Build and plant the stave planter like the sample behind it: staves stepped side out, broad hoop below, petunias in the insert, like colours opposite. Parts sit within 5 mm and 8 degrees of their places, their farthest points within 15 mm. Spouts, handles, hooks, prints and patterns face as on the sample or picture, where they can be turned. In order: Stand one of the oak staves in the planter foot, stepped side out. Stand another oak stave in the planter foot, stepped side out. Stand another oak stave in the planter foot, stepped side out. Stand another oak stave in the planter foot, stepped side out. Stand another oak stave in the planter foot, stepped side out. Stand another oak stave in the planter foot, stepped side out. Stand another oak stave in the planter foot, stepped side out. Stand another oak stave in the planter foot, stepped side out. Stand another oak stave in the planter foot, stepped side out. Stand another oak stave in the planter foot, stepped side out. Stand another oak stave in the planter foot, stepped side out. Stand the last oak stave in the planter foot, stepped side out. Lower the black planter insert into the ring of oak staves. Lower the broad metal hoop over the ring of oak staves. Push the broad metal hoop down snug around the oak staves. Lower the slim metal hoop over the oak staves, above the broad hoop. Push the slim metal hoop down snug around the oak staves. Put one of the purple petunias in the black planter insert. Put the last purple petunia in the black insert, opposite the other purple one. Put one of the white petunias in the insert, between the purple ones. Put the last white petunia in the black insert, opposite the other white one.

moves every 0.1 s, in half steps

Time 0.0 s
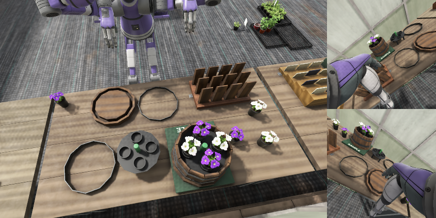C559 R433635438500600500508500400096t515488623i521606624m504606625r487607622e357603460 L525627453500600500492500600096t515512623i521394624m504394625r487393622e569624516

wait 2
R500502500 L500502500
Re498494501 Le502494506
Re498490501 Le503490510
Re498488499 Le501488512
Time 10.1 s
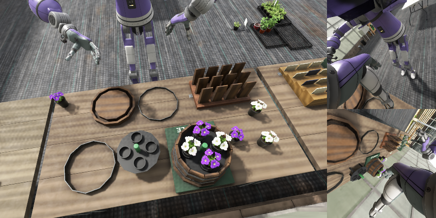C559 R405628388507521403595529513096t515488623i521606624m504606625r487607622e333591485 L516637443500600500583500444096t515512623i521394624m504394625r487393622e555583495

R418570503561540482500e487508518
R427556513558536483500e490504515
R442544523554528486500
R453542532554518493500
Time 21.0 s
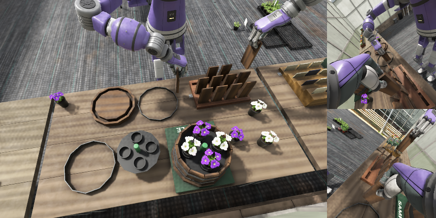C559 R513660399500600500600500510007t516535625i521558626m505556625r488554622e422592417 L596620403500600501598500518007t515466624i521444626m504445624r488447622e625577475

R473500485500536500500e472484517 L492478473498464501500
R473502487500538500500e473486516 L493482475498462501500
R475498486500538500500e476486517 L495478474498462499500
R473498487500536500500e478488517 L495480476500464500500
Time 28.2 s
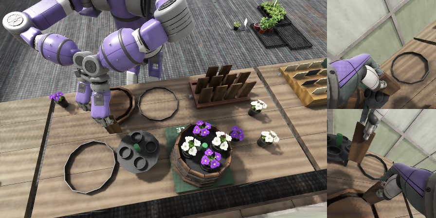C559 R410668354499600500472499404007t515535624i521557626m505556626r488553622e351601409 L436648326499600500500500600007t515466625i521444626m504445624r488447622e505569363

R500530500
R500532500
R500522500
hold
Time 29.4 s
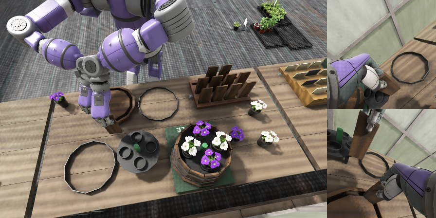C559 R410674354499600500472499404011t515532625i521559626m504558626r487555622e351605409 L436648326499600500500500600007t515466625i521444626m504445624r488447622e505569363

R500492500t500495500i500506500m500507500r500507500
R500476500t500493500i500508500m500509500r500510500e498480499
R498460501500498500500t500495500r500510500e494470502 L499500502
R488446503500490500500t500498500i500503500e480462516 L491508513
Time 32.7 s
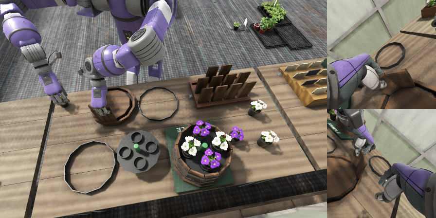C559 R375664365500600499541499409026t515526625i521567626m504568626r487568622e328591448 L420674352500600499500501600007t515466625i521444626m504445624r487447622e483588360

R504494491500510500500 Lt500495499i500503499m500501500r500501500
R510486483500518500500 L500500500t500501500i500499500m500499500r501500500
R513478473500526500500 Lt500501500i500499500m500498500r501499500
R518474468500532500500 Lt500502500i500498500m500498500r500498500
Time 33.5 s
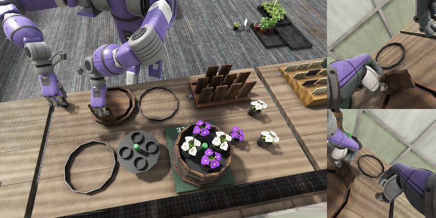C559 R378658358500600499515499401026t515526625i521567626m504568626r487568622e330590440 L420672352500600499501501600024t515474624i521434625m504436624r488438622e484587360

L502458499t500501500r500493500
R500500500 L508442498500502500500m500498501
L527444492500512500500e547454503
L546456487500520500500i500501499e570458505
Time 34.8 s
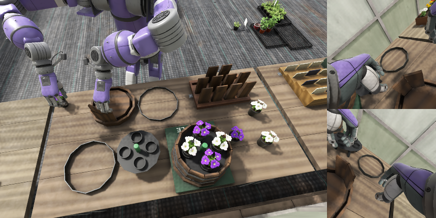C559 R379658357500600499515499401026t515526625i521567626m504568626r487568622e331590440 L430658349500600499513501599026t515474624i521433625m504433625r488432622e501576362

L504498501500502500500 B484513524
B477518533
L505498503500500500500 B470522542
B466525548
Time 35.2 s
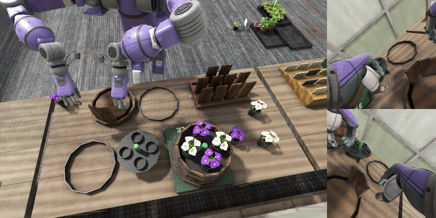C559 R399658358500600499525499403026t515526625i521567626m504568626r487568622e343590435 L451657354500600499504501600026t515474624i521433625m504433625r488432622e520576374

L499500502 B462529554
B458531560
B456532563
B455533564
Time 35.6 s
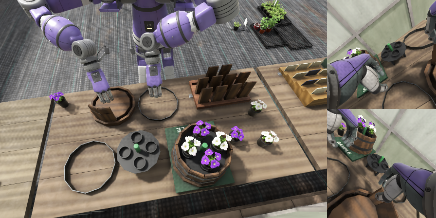C559 R436658364500600499542499409026t515526625i521567626m504568626r487568622e366590430 L487658370500600499486501599026t515474624i521433625m504433625r488432622e552576401

B455533564
B455533564
B458531560
B461529556
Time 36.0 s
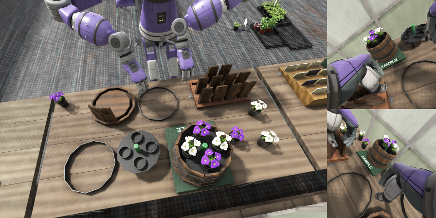C559 R473658378500600499558499419026t515526625i521567626m504568626r487568622e392590429 L523657393500600499468501595026t515474624i521433625m504433625r488432622e580576436

B465526550
B470522543
B475519536
B482514527
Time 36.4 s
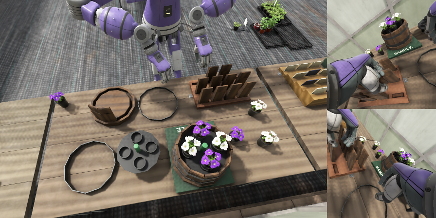C559 R497657392500600499569499427026t515526625i521567626m504568626r487568622e410590431 L544657414500600499455501590026t515474624i521433625m504433625r488432622e595576463

B489509517
B495504507
hold
hold
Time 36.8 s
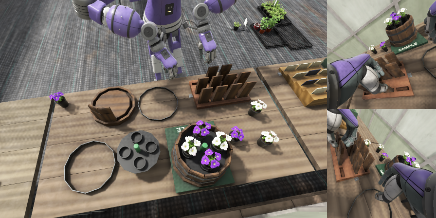C559 R502658395500600499571499430026t515526625i521567626m504568626r487568622e414590432 L549657419500600499453501588026t515474624i521433625m504433625r488432622e598576470

hold
hold
R520500503500508500500 L523502502500506500500
R540502503500516500500 L549504503500514500500
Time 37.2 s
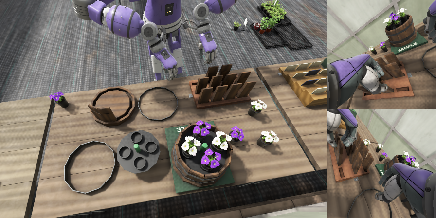C559 R504658395500600499569499428026t515526625i521567626m504568626r487568622e416590431 L550658418501600499454501589026t515474624i521433625m504433625r488432622e600576471

R568500503500522500500 L576502505501520502500
R587498504500528500500 L595500506501524502500
R596496508500532500500e607498459 L602504508500526500500e574520595
R596494508500534500500e615496465 L600510506500526500500e563534594
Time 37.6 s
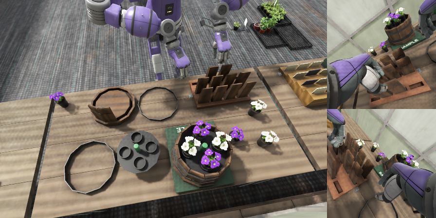C559 R521658396500600500553500415026t515526625i521567626m504568626r487568622e434591423 L569658420500600499470501595026t515474624i521433625m504433625r488432622e615579488

R597494505500534500500e621500473 L585530506500526500500e547544576
R597502505500534500500e622508483 L562548505500522500500e528540546
R591512505500534500500e619514494 L532556501500512500500
R581524506498532501500 L510552499t500497500i500501500m500503500r500503500
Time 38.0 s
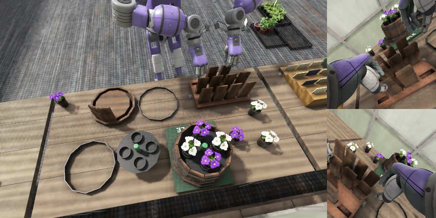C559 R542658397500600500530500404026t515526625i521567626m504568626r487568622e460592419 L583667420500600500485500599026t515474624i521433625m504433625r488432622e621587499

R557540504498526501500 L500544500t500495500i500504500m500505500r500505500
R536550502500518500500 L498532501m500506500r500505500
R517552501499510498500 L498518499t500496500i500504500m500506500r500505500
R504550501t500505500i500496500m500496500r500497500 Lt500496500i500504500m500506500r500505500
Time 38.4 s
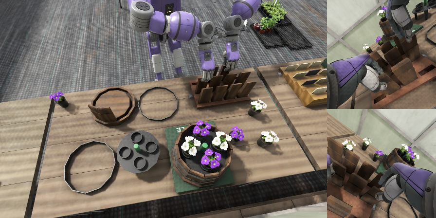C559 R551668398500600500515500401026t515526625i521567626m504568626r487568622e474600421 L583674420500600500485500599016t515469624i521437625m504439626r488438622e621591498

R500540500t500507500i500494500m500494500r500495500e507518502 Lt500496500i500504500m500506500r500505500
R500532500500500500500t500507500i500494500m500494500r500495500 Lt500496500i500504500m500506499r500505500
R500516500t500506500i500494500m500494500r500495500 Lt500501500i500504500m500501499r500505500
Rt500505500i500494500m500494500r500495500 Li500504500r500505500
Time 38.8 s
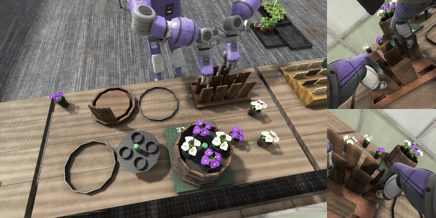C559 R551675398500600500515500401012t515534625i521561626m504561626r487562622e475603421 L583674420500600500485500599010t515467625i521442625m503443626r488444622e621591498

Rt500505500i500494500m500494500r500495500 Li500504500r500501500
Rt500502499i500498499m500499499r500493500 Li500505500
Rt501509497i500495498m500498498r500493500 Lt500497499i500502500r500501499
Rt501516494i499492497m500497498r500496499 Lt501490498i500503499m501501500r500502499
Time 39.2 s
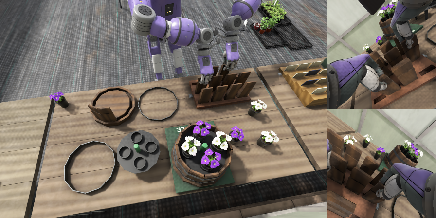C559 R551674398500600500515500401009t515534625i521558626m504558625r487556623e475603421 L583674420500600500485500599011t515470625i521445626m504443625r488445622e621591498

Rt502520492i499491496m500496498r501496498 Lt502484496i500505497m501503499
Rt501519493r501495498 Lt502481494i499509496m500504498r500503499
Ri500490496m500495498r501496498 Li499510496m500504498
R499498498 Li499511496m500505498
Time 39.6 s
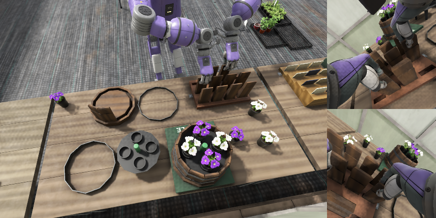C559 R551675398500600500515500401007t515535624i521557625m504557625r487556622e475603421 L583674420500600500485500599007t515466624i521444625m504444625r487445622e621591497

Lr501504498
hold
hold
R500478500 L501478502e502496508
R500454500500498500500 L501456502500502500500e505492517
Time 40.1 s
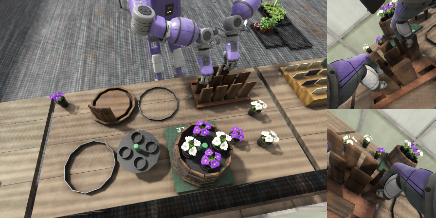C559 R551673398500600500515500401007t515535624i521557625m504557625r487556622e474602421 L583673420500600500485500599007t515467624i521445625m504444625r488445622e621591498

R501436502500488500500 L500438500500510500500e507478523
R501434502500478500500 L500432500502520499500r500502499
R498438501500470500500 L500432500502528499500
R500438500500464500500 L500432500500532500500
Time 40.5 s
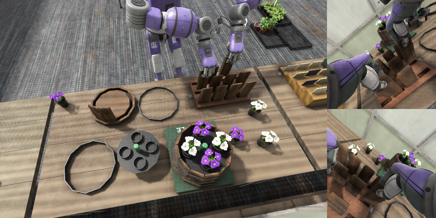C559 R551659398500600500530500404007t516535624i521557625m504557625r488555622e469594420 L583659420500600500499500600007t516466624i521444626m504445625r488446621e623584504

R500440500500462500500 L500434500500534500500
R500442500500462500500e466462499 L500434500500536500500
R500440500500462500500 L500434500500536500500
R500440500500462500500m500497499 L500434500500536500500t500483494i500512495r500501500
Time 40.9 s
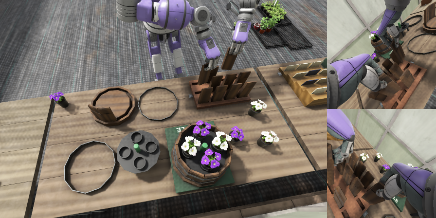C559 R551646398500600499556499417007t516535624i521557625m504557625r488555622e461586419 L583644420500600500525500597007t516466624i521444626m504445625r488446621e623579509

R500444500500464500500 L500436500500536500500
R499444498500464500500 L500438500500534500500e496484501
R500456500500472500500 L500454500500526500500
R500470500500482500500 L500470500500518500500
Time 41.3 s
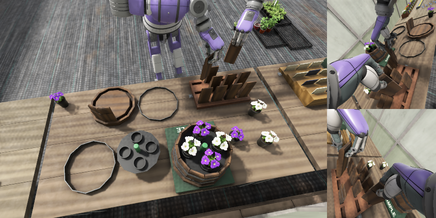C559 R551634398500600499575499434007t516535624i521558625m504557625r488555622e457582420 L583631420500600499547501588007t515467624i522445625m504445625r487445622e623576510

R500488500 L500488500502508499500
R500496500502498499500 Lr500503499
R500500500
R500500500500500500500
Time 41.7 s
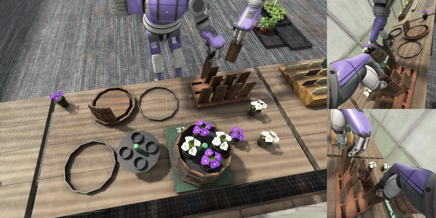C559 R551633398501600500577500437007t516535624i521558625m504557625r488555622e456582420 L583630420500600500550500586007t515467624i522445625m504445625r487446622e623576509

B501499499
B505496495
B513491486
B522484476
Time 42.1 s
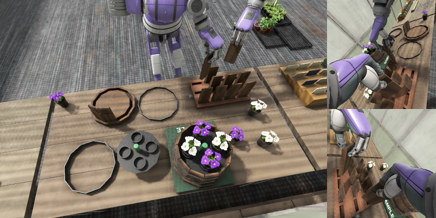C559 R548632395500600499576499435007t516535624i521558625m504557625r488555622e454582418 L581629417500600499552500586007t515467624i522445625m504445625r487446622e622576504

B530478467
L496502493 B536472460
B541468454
B545465449
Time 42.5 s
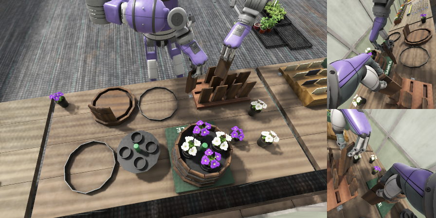C559 R526633372500600500568500427007t516535624i521558625m504557625r488555622e435582406 L561630390500600500562500579007t515467624i522445625m504445625r487446622e613576472

B547463447
B546464448
B546464448
B542468452
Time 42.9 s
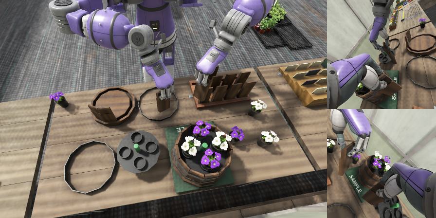C559 R493633345501600500555500417007t516535624i521558625m504557625r488555622e409582394 L530630357500600500573500568007t515467624i522445625m504445625r487446622e594576431

Rt499518494 B537471458
B530477466
B523483474
B514489483
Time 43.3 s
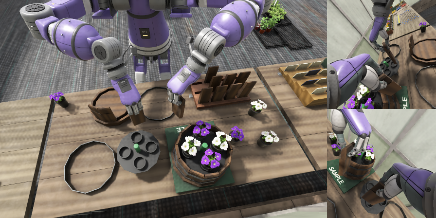C559 R468633330501600500546500411007t515535625i521558625m504557625r488555622e390582388 L506630338500600500580500560007t515467624i522445625m504445625r487446622e578576405

Lt499482494r501503499
hold
hold
hold
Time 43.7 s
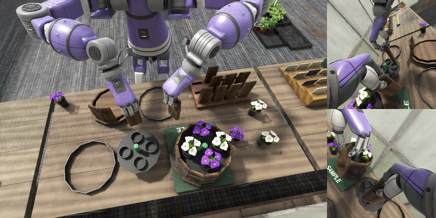C559 R466633330500600500545499411007t515535625i521558625m504557625r488555622e388582388 L504630338500600500581500559007t515467624i522445625m504445625r488446622e577576403

hold
hold
hold
hold
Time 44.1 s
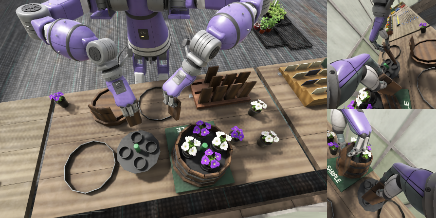C559 R466633329500600500545500411007t515535625i521558625m504557625r488555622e388582388 L504630337500600500581500559007t515467624i522445625m504445625r488446622e577576402

hold
hold
R490502501500492500500 L488506503500508500500
R481504506500482500500 L476512509500518500500
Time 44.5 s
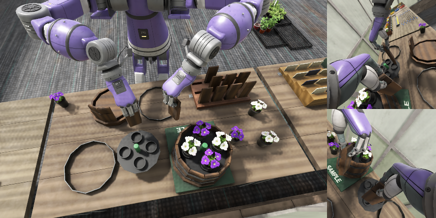C559 R465633330500600500547500412007t515535625i521558625m504557625r488555622e387582388 L503630338500600500582500557007t515467624i522445625m504445625r488446622e576576402

R469508509500474500500 L462518513500526500500
R459510510500466500500 L450522515500532500500
R451510510500464500500 L448526515500536500500
R447506511500464500500 L447526518500538500500
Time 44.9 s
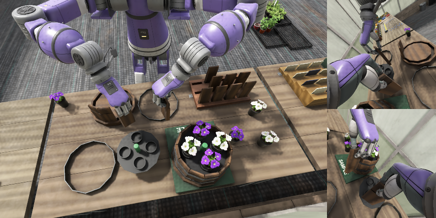C559 R457635332500600499566499425007t515535625i521558625m504557625r488555622e379586393 L494635341500600500593500537007t515467624i522445625m504445625r488446622e572579396

R442502515500462500500 L445526518500536500500e465510464
R436500515500464500500 L447524518498534501500e463508465
R429498514502464499500 L445526518498536501500
R423498516502462499500 L443528519499538498500
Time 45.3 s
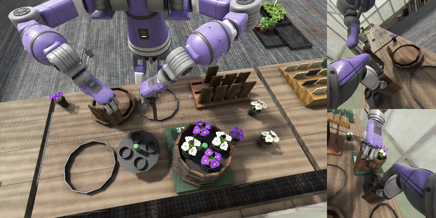C559 R443635335501600500584499446007t515535625i521558625m504557625r488555622e369591399 L482641345500600499600500509007t515467624i522445625m504445625r488446622e564582388

R423494516500462500500e469508530 L442522517500536500500
R422494517501462502500 L443524519500536500500
R419494515501464502500 L443526519500536500500
R419498515501464502500 L443526519500534500500
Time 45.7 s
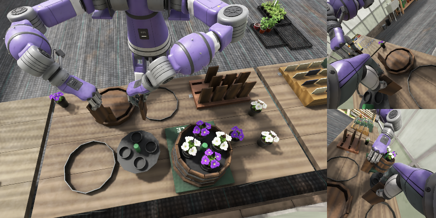C559 R426634339501600500596499471007t515535625i521558625m504557625r488555622e363593405 L469647349501600499598499482007t515467624i522445625m504445625r488446622e553586381

R420498517500462500500 L443526519498536501500e442518471
R424502518500462500500 L443526519498536501500e438516474
R428506519499464502500 L445526518500536500500
R437514520501464502500 L447526518500536500500
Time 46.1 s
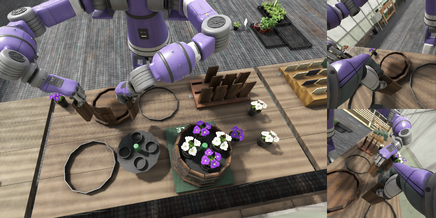C559 R409634343501600500600499498007t515535625i521558625m504557625r488555622e361595408 L457652353500600498590499456007t515467624i522445625m504445625r488446622e540591375

R443522525501462502500 L447528518500536500500
R450526527500464500500 L451526516498534501500
R457536531501464502500 L454528515498536501500
R466544535501464502500e494510508 L458530514498536501500e431520493
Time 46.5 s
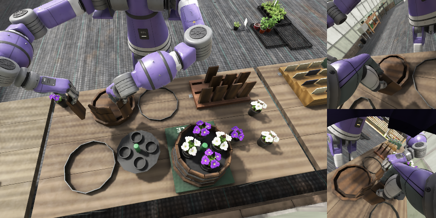C559 R398640349501600500597499526007t515535625i521558625m504557625r488555622e360598409 L446658356499600498574499433007t515467624i522445625m504445625r488446622e525597372

R476552538501464502500e491512511 L464530513500534500500e434518496
R485556540500466500500e491518513 L471528508500532500500
R493558540500470500500e491520513 L479522508498526501500
R499554538500476500500 L487512504498516501500
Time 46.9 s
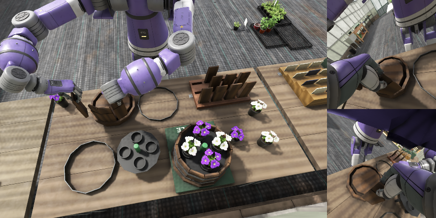C559 R394653357500600500587500549007t515535625i521558625m504557625r488555622e358601412 L439665359499600498556499417007t515467624i522445625m504445625r488446622e513601372

R502552537500478500500 L494506502
R504552534500478500500 L500502500499502498500
R504542528500482500500t498518493r500496498
R502532520501486502500 L500500500500500500500t500483494i498512495r501504498
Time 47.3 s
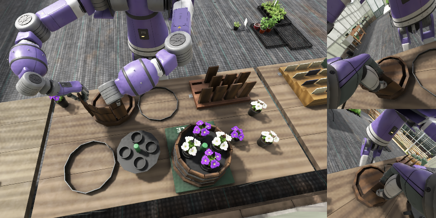C559 R394664365500600500578500563007t515535625i521558625m504557625r487555622e357605415 L438665359499600498554498416007t515467624i522445625m504445625r488446622e511602372

R501516512
R501506504500498500500
L500498500r500502499
hold
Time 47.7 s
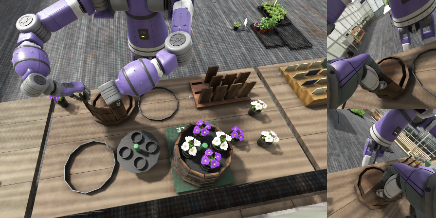C559 R394666366500600500576500565007t515535624i521558625m504557625r487555621e357606415 L438665359499600498554499416007t515467624i520445625m504445625r488447621e511602372

hold
hold
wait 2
R502500501
hold
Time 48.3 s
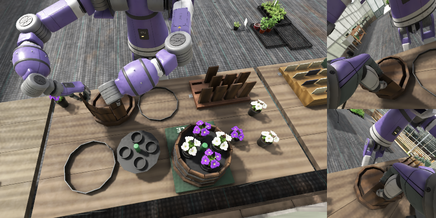C559 R395666366500600500576500565007t515535624i521558625m504557625r487555621e357606415 L438665359499600498554498416007t515467624i520445625m504445625r488447621e511602372

hold
hold
R506504500500498500500 L492506502500504500500
R512510499500496500500 L485512504499508498500
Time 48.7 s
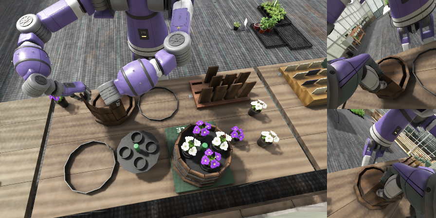C559 R396667366500600500575500566007t515535624i521558625m504557625r487555621e357606415 L437666359499600498552498415007t515467624i520445625m504445625r488447621e510602372

R510518499 L487520504499506498500
R504524499 L496526501
R500530500 L502532499
R500532500 L500530500
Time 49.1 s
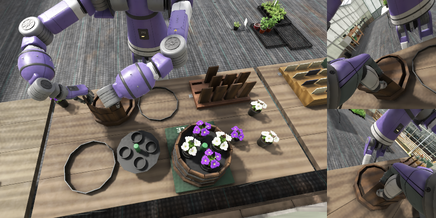C559 R396672366500600500575500566007t515535624i521558625m504557625r487555621e358609414 L436672359500600498550498414007t515467624i520445625m504445625r488446621e506606373

R500520500 L500520500
R500506500
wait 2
R500500500t499514495i499492497m500498499r501497499 Lt499487496i500509497m500502499r500501500
Rt500505499i500497499m500499500r500499500 L500498500t500495499i500503499m500501500
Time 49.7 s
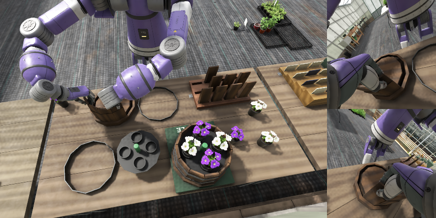C559 R397674366500600500575500566008t515535624i521558625m504557625r487556622e359610413 L436673359500600497550498414008t515467624i520444625m504445625r488446622e506607373

Rt500499500i500501500m500501500r500501500 Lt500501500i500499500m500499500r500499500
R500498500t500499500i500501500m500501500r500501500 Lt500501500i500499500m500499500r500499500
Rt500499500i500502500m500502500r500502500 L500498500t500502500i500498500m500498500r500498500
R500492500t500498500i500502500m500503500r500503500 L500492500t500502500i500498500m500497500r500497500
R500478500t500495500i500505500m500506500r500507500e496484501 L500478500t500505500i500493500m500493500r500492500
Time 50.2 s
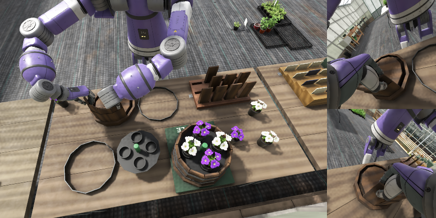C559 R397673366500600500575500566012t515533625i521560626m504560625r487558622e358609414 L436673359500600497550498414013t514470625i520442625m504443625r488444622e506607373

R500462500500502500500t500493500i500507500m500508500r500510500 L500464500t500505500i500491500m500491500r500490500
R508448498500510500500 L506450498500492500500t500503500r500490500e521464494
R516442499500518500500 L515442496500482500500i501496500m500496501e538460493
R529450498500526500500 L527450492500472500500t501500500e557466494
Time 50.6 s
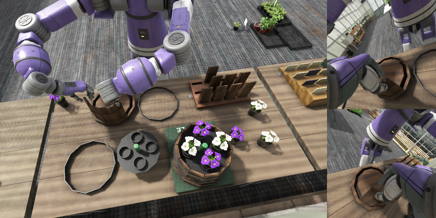C559 R398663366500600500579500561026t515526625i521567626m504567626r487567622e357605415 L438663359500600497556498417026t514474625i520433625m504434625r488433622e511600372

R541466497502534499500 L538468489502466501500m500499500e568476497
R549484496502538499500 L547482489502464501500
R554486493499536498500 L550484485500464500500
R558494493499536498500 L552494487500464500500
